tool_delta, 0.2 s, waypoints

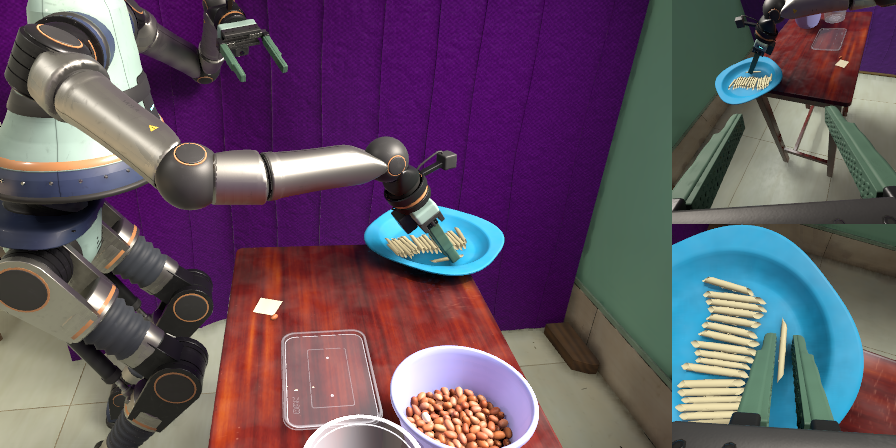R 203 494 818, 54 82 20, 34 1 -94, 15. L -144 262 1127, 48 45 -75, -86 9 -50, 80. Camera 516, 1 48 88, 100 -2 0

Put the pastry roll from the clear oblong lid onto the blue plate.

R500500501500500500500
